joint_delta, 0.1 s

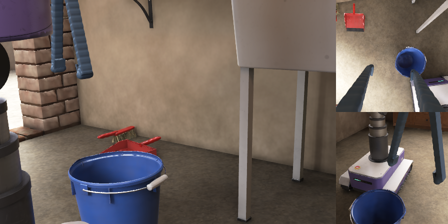R joints -40 69 100 2 10 53, 541 436 538, 0 1 -100, -25 -97 -1, 173. Torso joints 187. Camera -323 -697 725, 73 64 -23, 64 -76 -5

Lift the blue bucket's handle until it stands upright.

R531511530473460580496
